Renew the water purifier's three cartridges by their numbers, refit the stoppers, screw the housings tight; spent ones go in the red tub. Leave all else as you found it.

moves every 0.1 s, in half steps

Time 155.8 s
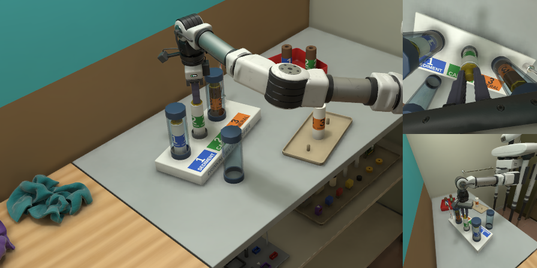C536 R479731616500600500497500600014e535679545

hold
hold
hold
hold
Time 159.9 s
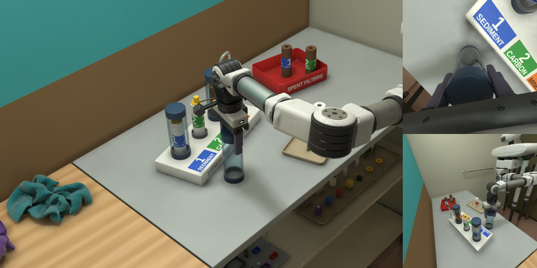C536 R502745575500600500455500589058e552681500

R500500500500500500490
R500496500500498500490
R500482500500492500490
R500462500500484500500e503486501
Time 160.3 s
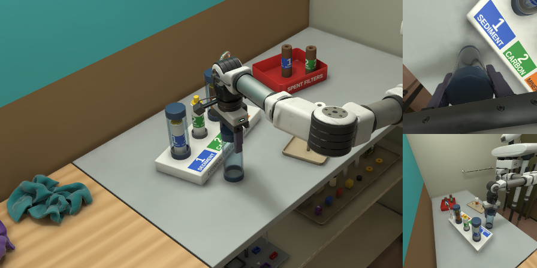C536 R502743575500600500452500588058e552681500

R500438500500474500500
R500420500500466500500
R503412501500462500500
R501410502500460500500
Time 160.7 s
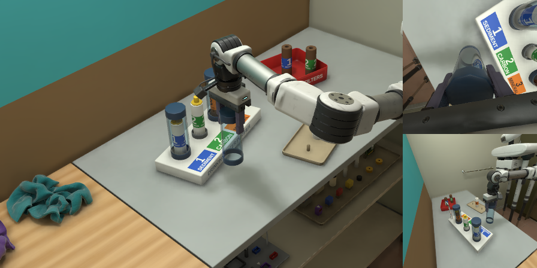C536 R502726575500600500432500573058e554673501

R499412503500460500500
R500416504500460500500
R497424511500462500500
R491430518500462500500e491478527
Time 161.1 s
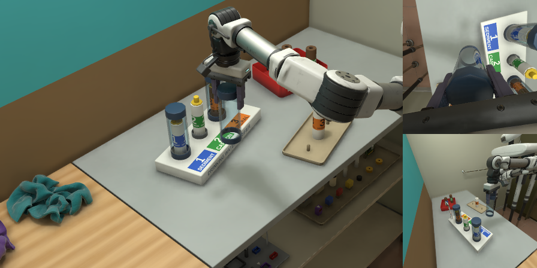C536 R502709577500600500413500550058e556662504

R483442529502460499500e477498534
R476454537502460499500e474494542
R471466549500462500500e475482556
R468474557500462500500e475480565
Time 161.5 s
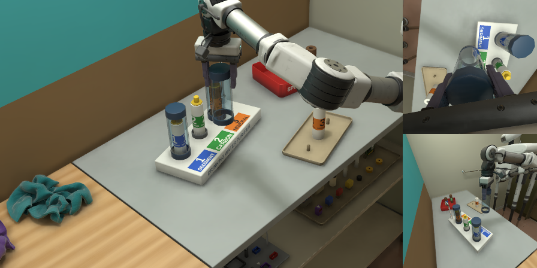C536 R497700586500600500403500523058e551660514

R462482567500460500500e472486573
R459488573501460502500
R456494576501462502500
R455494575500462500500
